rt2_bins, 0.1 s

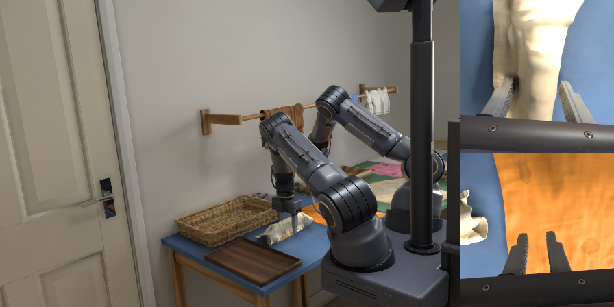R 511 -285 107, 0 0 -100, 3 -100 0, 22. L 506 -66 28, 0 0 -100, -100 -2 0, 56. Base. Camera -471 996 631, 75 -63 -20, -65 -76 -9

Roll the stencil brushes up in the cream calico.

0 128 128 128 128 128 128 203 128 128 132 128 128 128 130 128 128 128
